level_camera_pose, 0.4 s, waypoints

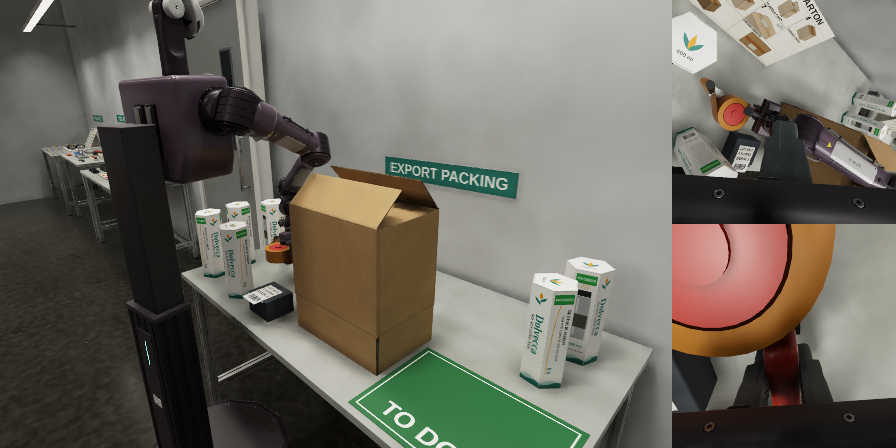R -162 609 1401, 12 98 -14, 75 0 67, 22. L -329 166 1640, 61 77 -20, 70 -64 -32, 0. Base. Camera 725, -1 32 95, 100 3 0
R460652600512598486575500567022 L418542660561577480570436468000 B500500500

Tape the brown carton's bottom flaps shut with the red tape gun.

R457633599502600493575503566000 L418541660561577480570436468000
